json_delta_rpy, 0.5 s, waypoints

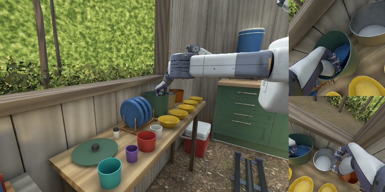R 638 -280 285, 0 26 -97, 100 0 0, 20, tips 15 29 125, 24 65 126, 6 64 125, -10 40 67, -21 39 60. L 640 -40 113, -12 1 -99, -99 8 12, 0, tips 16 -39 125, 22 -52 124, 8 -51 125, -11 -43 56, -22 -42 51. Base. Camera 226 785 362, 55 -80 -24, -82 -57 0

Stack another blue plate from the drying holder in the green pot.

{"right": {"position": {"x": 0.5, "y": 0.0, "z": -0.3}, "thumb": {"thumb_x": 0.1, "thumb_y": 0.0, "thumb_z": 0.0}, "index": {"index_x": 0.1, "index_y": -0.1, "index_z": -0.4}, "middle": {"middle_x": 0.0, "middle_y": 0.2, "middle_z": 0.1}, "ring": {"ring_x": -0.1, "ring_y": 0.8, "ring_z": -0.5}, "little": {"little_x": -0.5, "little_y": 0.0, "little_z": -0.2}}, "left": {"position": {"x": -5.8, "y": 1.7, "z": -24.3}, "rotation": {"roll": 1.1, "pitch": 12.9, "yaw": 0.1}, "thumb": {"thumb_x": 0.3, "thumb_y": 2.1, "thumb_z": -0.1}, "index": {"index_x": -0.1, "index_y": -2.1, "index_z": -0.2}, "middle": {"middle_x": 0.1, "middle_y": -2.1, "middle_z": -0.3}, "ring": {"ring_x": -0.2, "ring_y": -0.3, "ring_z": -0.4}, "little": {"little_x": 0.7, "little_y": 0.9, "little_z": 0.8}}}
